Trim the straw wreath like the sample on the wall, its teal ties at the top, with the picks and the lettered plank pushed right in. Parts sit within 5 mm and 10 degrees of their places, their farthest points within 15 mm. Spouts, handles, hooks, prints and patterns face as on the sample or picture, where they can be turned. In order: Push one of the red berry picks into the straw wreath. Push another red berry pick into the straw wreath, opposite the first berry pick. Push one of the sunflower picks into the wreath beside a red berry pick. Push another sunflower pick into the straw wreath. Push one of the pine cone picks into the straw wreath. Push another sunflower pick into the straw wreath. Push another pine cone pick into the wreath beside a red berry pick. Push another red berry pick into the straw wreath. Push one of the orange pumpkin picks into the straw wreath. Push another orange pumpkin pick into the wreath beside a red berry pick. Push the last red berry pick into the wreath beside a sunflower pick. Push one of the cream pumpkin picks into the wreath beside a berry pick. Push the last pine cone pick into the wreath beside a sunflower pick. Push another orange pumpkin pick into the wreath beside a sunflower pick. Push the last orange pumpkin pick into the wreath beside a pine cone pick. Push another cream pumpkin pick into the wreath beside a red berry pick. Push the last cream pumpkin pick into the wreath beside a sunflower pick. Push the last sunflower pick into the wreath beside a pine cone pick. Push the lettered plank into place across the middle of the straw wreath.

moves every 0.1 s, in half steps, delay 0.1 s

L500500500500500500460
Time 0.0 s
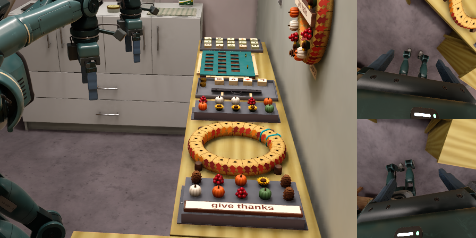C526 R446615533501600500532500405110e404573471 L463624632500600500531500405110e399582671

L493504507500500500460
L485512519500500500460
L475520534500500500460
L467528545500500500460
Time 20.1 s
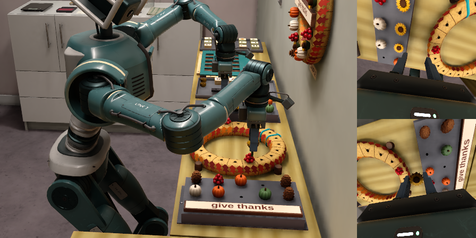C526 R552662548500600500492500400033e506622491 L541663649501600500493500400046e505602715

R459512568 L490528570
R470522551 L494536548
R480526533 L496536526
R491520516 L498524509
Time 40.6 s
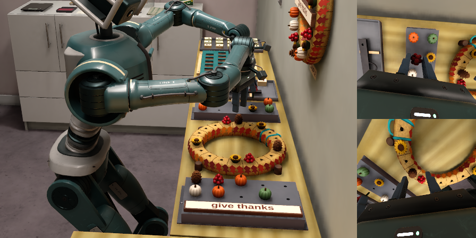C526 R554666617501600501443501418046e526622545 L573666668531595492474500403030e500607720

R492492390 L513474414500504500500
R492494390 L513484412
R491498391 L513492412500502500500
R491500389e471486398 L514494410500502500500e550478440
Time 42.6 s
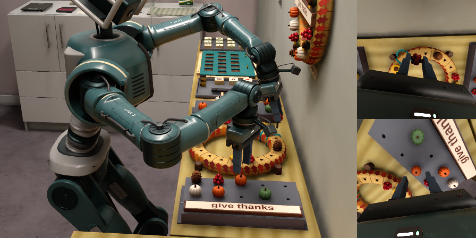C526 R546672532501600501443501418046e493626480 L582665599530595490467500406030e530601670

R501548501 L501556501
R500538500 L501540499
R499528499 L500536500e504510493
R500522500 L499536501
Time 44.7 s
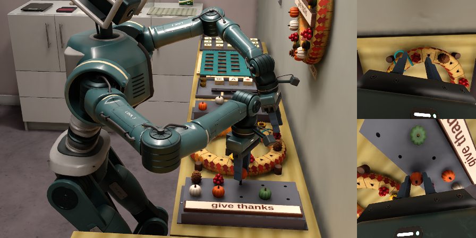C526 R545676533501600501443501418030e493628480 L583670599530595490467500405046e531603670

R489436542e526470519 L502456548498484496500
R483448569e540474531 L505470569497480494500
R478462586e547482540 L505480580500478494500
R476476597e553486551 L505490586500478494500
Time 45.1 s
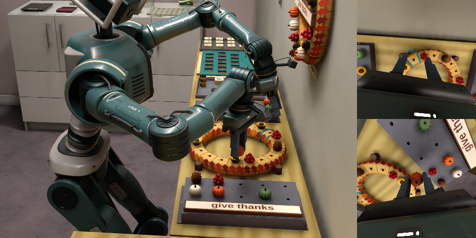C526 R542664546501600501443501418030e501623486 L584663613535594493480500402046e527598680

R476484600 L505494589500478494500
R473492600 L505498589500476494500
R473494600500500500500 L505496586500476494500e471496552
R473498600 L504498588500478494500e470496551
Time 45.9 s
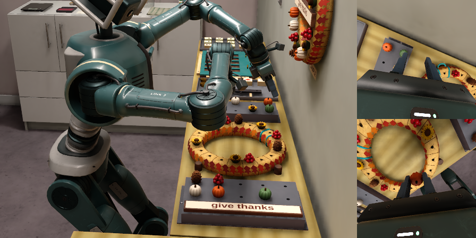C526 R532662590500600500443500418030e521619517 L586662650544590506514499401046e514598703

R475506602 L503512586503476494500
R476510597 L504518582503478494500
R477512587 L503524573501480496500
R482518567 L504530552501484496500
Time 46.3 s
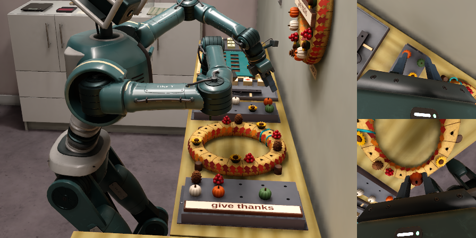C526 R527664610500600500443500418030e526619537 L587665668546588514530500405046e509602711

R489520547 L501530531501488496500
R494514524 L502520513
hold
hold
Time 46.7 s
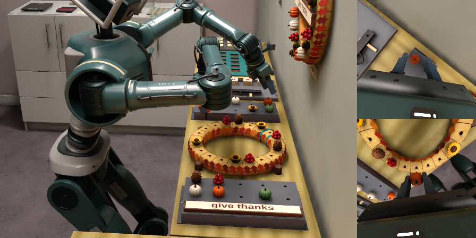C526 R526667617500600500443500418030e526620543 L588670672547587517535499406046e509604712

R501500499 L499500499
R500506500 L499504499
R500528500 L500522500
R501552499 L500542500501498501500e508524500
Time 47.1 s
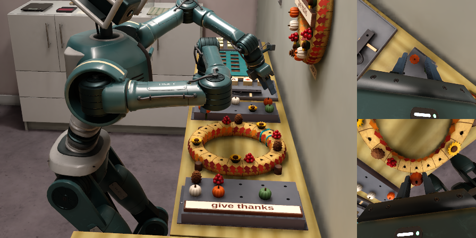C526 R526669617500600500443500418030e526621543 L588672672547587517535499406046e509604712

R501552499501500501500 L501544501e508526500
R500542500 L500538500
R500536500 L499526499
R500536500 L499522499
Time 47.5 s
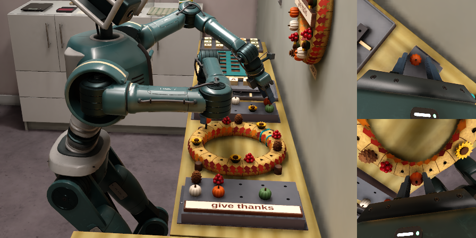C526 R526678617500600501443501418030e526626542 L588679672546587518536500407046e511608712

R500538500 L500516500
R500536500 L501510501
R500524500
hold
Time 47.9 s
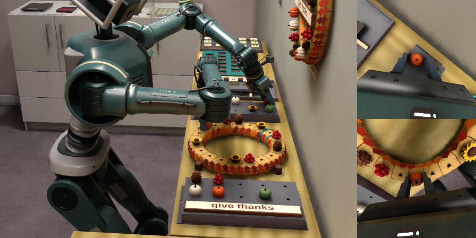C526 R526683617500600501443501418030e526629542 L588682672546587518536500407046e511610711

hold
R500508500 L500502500500500500472
R500502500500500500516 L500502500500500500460
L501502501500500500460
L501500501500500500464
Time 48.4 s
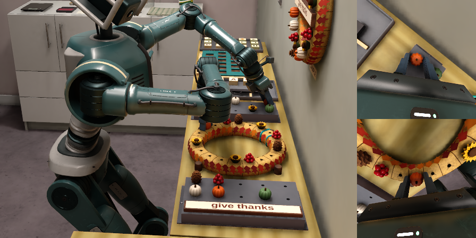C526 R526683617500600501443501418044e526629542 L588682672546587518536500407031e511610711

L500500500
R500496500 L500498500
R500482500 L500486500
R500464500 L500472500
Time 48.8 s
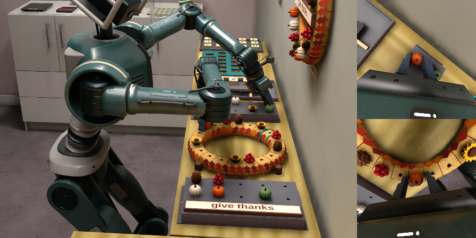C526 R526682617500600501443501418046e526628542 L588681672546587518536500407031e511609711

R500444500 L500454500
R500432494 L501440496
R502438472500502500500 L499434480500492500500
R506454443500504500500 L497436459500484500500
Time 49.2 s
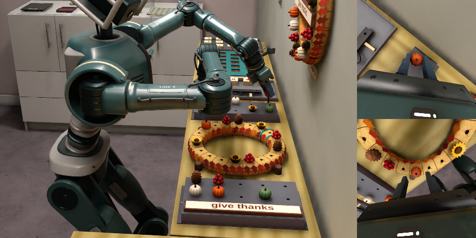C526 R526670616500600501443501418046e526623542 L588671672546587518536500407031e510607712

R509472419500506500500 L497448432500480500500
R507484409499506501500 L497464414500478500500e545466433
R507490403499506501500 L497476405500478500500e550470421
R508494402 L497484402500478500500e547478416
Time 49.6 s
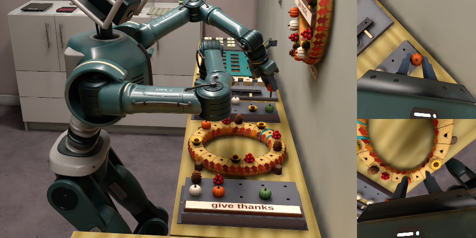C526 R527664596500600501439501421046e523620522 L587661654542587526552500415031e518599698

R505498402499504499500 L494492403499478501500
R505498402500506500500 L494496403500478500500
R507498403499506501500 L495498401500478500500
R508502402499506501500 L495500398500478500500
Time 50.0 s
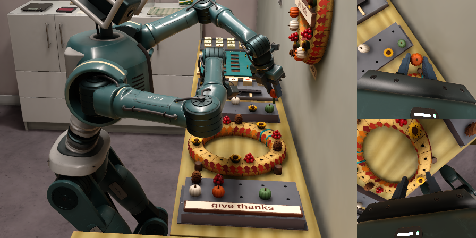C526 R528664577500600502437501423046e517621507 L585659635538587531564500423031e525597684

R508504402500506500500 L495500398499478499500
R507504401500506500500 L494502400499478499500
R505506402497506500500e433498431 L494504400500478500500
R506510405497506500500 L495506401500478500500
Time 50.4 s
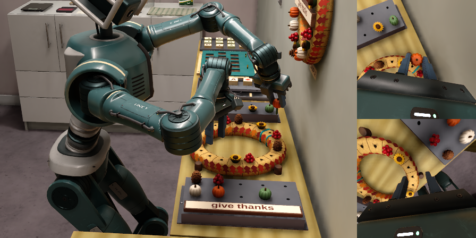C526 R529665556500600501433501425046e504623489 L584660613532587537576500435031e531599661

R507516409500506500500 L496510407500478500500
R505524418 L496514412499480499500
R506530440500504500500 L495518431500484497500
R503532464 L496520453501488499500
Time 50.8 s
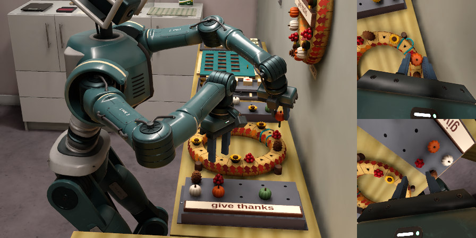C526 R530670536500600501431501428046e487625476 L582663592525587542586500449031e529607633

R501522484 L500514479
R500508494
L501500501
hold
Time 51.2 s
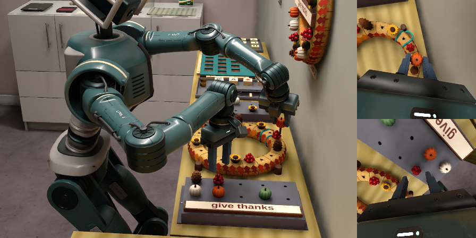C526 R530672534500600501430501428046e485626475 L582665590524587542587500451031e528609629

R501504501 L500504500
R501522501 L500528500
R500540500 L501552501
R500544500 L501554501
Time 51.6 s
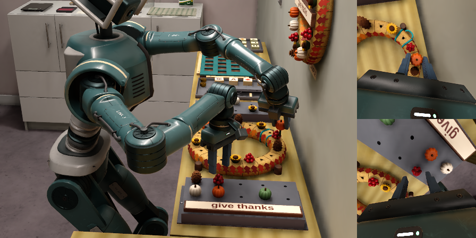C526 R530675534500600501430501428046e485626475 L582669590524587543587500451031e528610629

R500538500500502500500 L500542500
R500530500 L499536499
R500522500 L500534500
R500514500 L501538499
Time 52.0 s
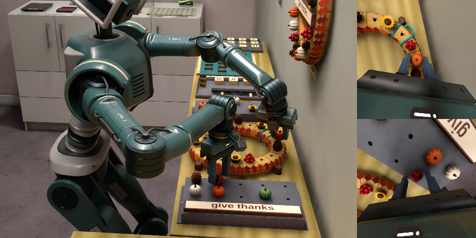C526 R530683534500600501430501429046e485630475 L582677590524587543587500451031e529616628

R503510500 L501538499
L501526499
L501516499497500500500
hold
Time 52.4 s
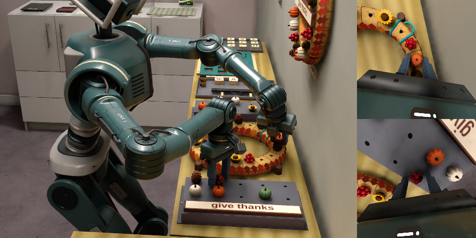C526 R530685534500600501430501429046e485630475 L582681590524587543587500451030e528618627

hold
R500502500500500500472 L501508499
R500502500500500500460 L501504499496500502516
R501502499500500500460 L501502499
L500502500
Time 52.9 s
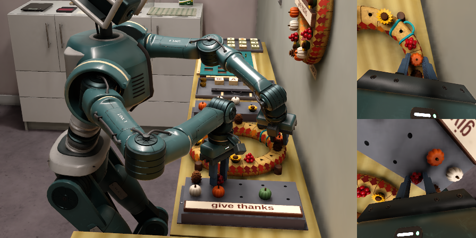C526 R530685534500600501430501429030e484630475 L582681590524587542587500451041e529618628

R500500500 L500500500500500500500
R500498500 L500496500
R500486500 L500482500
R500472500 L500464500
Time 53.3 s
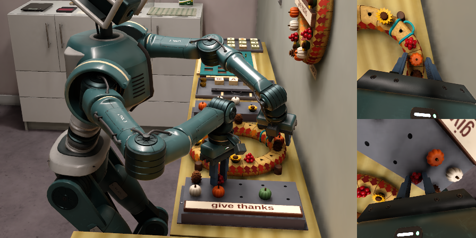C526 R530684534500600501430501429030e484630475 L582680590524587542587500451046e529617628

R500454500 L500444500
R500442500 L499432504
R498440509 L488438525496502502500
R495444523499502501500 L475456551490502505500
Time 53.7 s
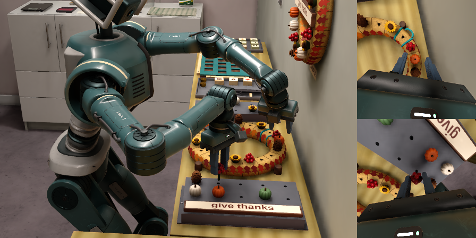C526 R530673534501600501430501429030e485626475 L581667591524588541587499450046e529609633

R492452541499506501500e535476518 L464472575488504508500
R488462554500506500500 L459484587488504508500e506456627
R486472563500506500500 L453490590486504509500
R485482567 L453496590488504510500
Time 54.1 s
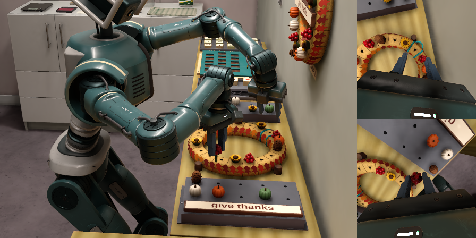C526 R528665544500600501427501431030e491623478 L574663606522592533585499448046e531601652

R485488570500504500500 L455498591488504510500
R485492570500506500500 L455500591489504509500
R485494570500506500500 L453502590488506508500
R483498572500504500500 L453502590488506508500
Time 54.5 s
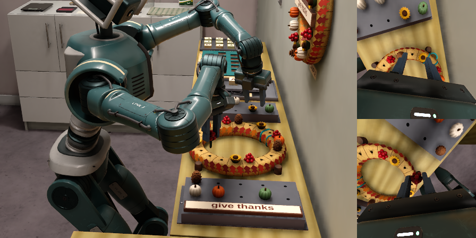C526 R525662559500600500425500434030e502621487 L565662626517596524583499445046e528599678

R483500572500504500500 L455502591488504510500
R483502572501506499500e541486556 L456504590488504510500
R485502570503506500500e537488558 L454506588489504509500
R483502569501504501500 L454506588489504509500
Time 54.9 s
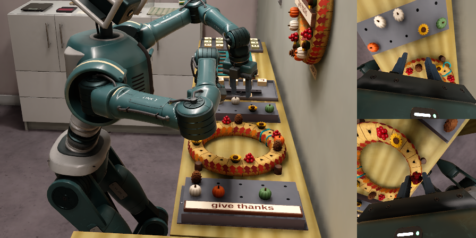C526 R522662576500600500422500438030e514618503 L554663648511598513581499441046e513603707

R482504570500504500500 L454508588489506509500e423524579
R483506572500506500500 L456512587489506509500
R485510567 L457518585491504510500
R487514561501504501500 L461524578491504510500
